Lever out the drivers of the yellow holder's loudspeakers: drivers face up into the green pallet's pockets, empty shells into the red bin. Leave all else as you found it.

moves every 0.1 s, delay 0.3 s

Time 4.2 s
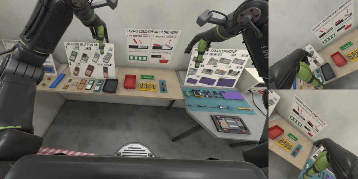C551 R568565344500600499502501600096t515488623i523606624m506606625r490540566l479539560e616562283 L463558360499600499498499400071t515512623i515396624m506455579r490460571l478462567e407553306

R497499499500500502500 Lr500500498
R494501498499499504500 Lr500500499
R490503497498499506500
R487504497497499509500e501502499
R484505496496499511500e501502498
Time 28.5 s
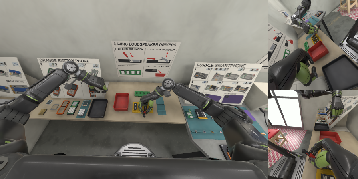C551 R517638307489584447402500520009t515535624i524559626m506559625r490541558l478541553e602597281 L445626337500600500400500502002t518465606i518441608m506457574r490460566l478461560e384585276

hold
R500496499498500501500
R501493498495500502500
R501491499493500502500
R499490501492500502500
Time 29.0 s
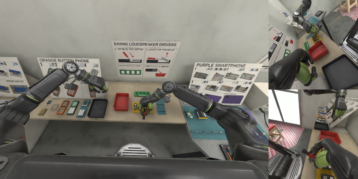C551 R516639306491588454402501520009t515535624i524559626m506559625r490541558l478541553e604597280 L445626337500600500400500502002t518465606i518441608m506457574r490460566l478461560e384585276

R491489504490500502500
R482489506489499502500
R475490508487499503500
R472492510486500503500
R474494510487500503500
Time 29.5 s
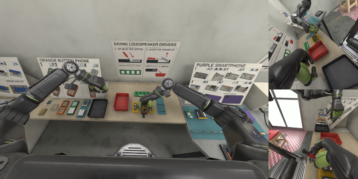C551 R514635307488581442402500521009t515535624i524559626m506559625r490541558l478541553e601597283 L445626337500600500400500502002t518465606i518441608m506457574r490460566l478461560e384585276

R478497507489500502500
R488499503494500501500
R497499500
hold
hold
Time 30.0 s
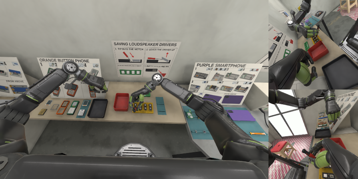C552 R501631311485564424402500520009t515535624i524559626m506559625r490541558l478541553e585600291 L445626337500600500400500502002t518465606i518441608m506457574r490460566l478461560e384585276

hold
hold
R500500500
R501501501
R501502501501500500500
R501502500
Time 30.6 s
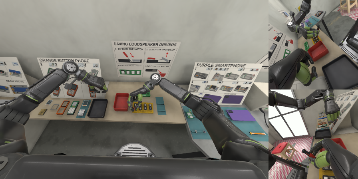C551 R500631312485563424402500520009t515535624i524559626m506559625r490541558l478541553e583600292 L445626337500600500400500502002t518465606i518441608m506457574r490460566l478461560e384585276

hold
hold
hold
R501500500
hold
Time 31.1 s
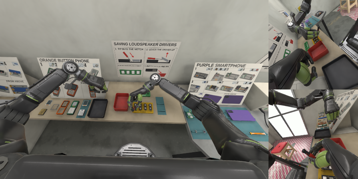C551 R500632312485563424402500520009t515535624i524559626m506559625r490541558l478541553e583601292 L445626337500600500400500502002t518465606i518441608m506457574r490460566l478461560e384585276

R501501499502500500500
R501501498504500499500
R500503494509500498500e509497498
R499505490513501498500e514496496
R499507489515501497500
R499508489516500497500
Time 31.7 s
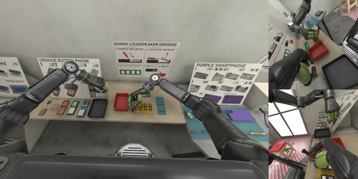C551 R499633312485567427402500520009t515535624i524559626m506559625r490541558l478541553e583601292 L445626337500600500400500502002t518465606i518441608m506457574r490460566l478461560e384585276

R499509490517500497500
R499507491515500497500
R500504494509500498500t500505499m500496499
hold
hold
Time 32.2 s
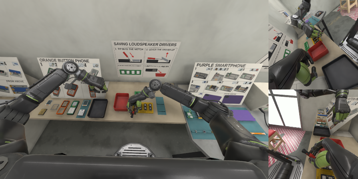C551 R499638308490586450402500520009t516535624i524559626m506559625r490541558l478541553e590599289 L445626337500600500400500502002t518465606i518441608m506457574r490460566l478461560e384585276

hold
R501496498498500501500
R501493498495500502500
R501492499493500502500
R501491500492501501500
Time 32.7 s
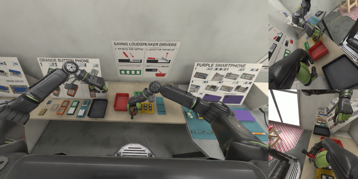C551 R498639307491588454402500520009t515534625i524558625m507558625r490541558l478541553e592599288 L445626337500600500400500502002t518465606i518441608m506457574r490460566l478461560e384585276

R498491503494509501500
R494492504496518502500
R492492506497525502500
R492491508498529501500
R492491509498531501500
